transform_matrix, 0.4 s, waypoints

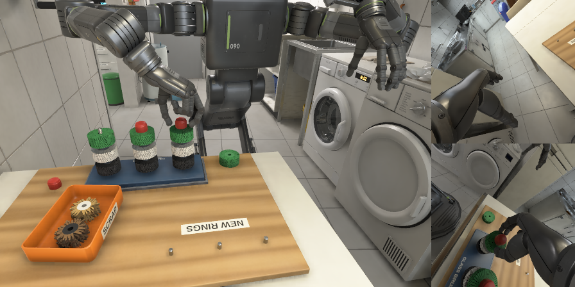R 446 -274 169, 0 -1 -100, 14 99 -1, 38, tips 15 20 124, 24 73 126, 6 74 125, -10 40 66, -22 39 60. L 481 183 260, 0 0 -100, -100 0 0, 96, tips 15 12 123, 21 -106 124, 4 -106 125, -13 -107 122, -28 -104 102. Base. Camera 1007 -305 421, -85 18 -49, 20 98 1
right matrix: -0.990 0.144 -0.003 0.446 0.144 0.990 -0.006 -0.274 0.002 -0.007 -1.000 0.169; gripper: 0.038; thumb: 0.015 0.020 0.124; index: 0.024 0.073 0.126; middle: 0.006 0.074 0.125; ring: -0.010 0.040 0.066; little: -0.022 0.039 0.060
left matrix: -0.001 -1.000 0.000 0.481 -1.000 0.001 0.002 0.183 -0.002 0.000 -1.000 0.260; gripper: 0.096; thumb: 0.015 0.012 0.123; index: 0.021 -0.106 0.124; middle: 0.004 -0.106 0.125; ring: -0.013 -0.107 0.122; little: -0.028 -0.104 0.102
base: 0.000 0.000 0.000

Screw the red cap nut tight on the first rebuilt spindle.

right matrix: -0.709 -0.705 -0.001 0.447 -0.705 0.709 -0.001 -0.272 0.002 0.000 -1.000 0.169; ring: -0.010 0.040 0.065; little: -0.021 0.039 0.060
left matrix: 0.000 -1.000 -0.001 0.481 -1.000 0.000 0.001 0.183 -0.001 0.001 -1.000 0.259
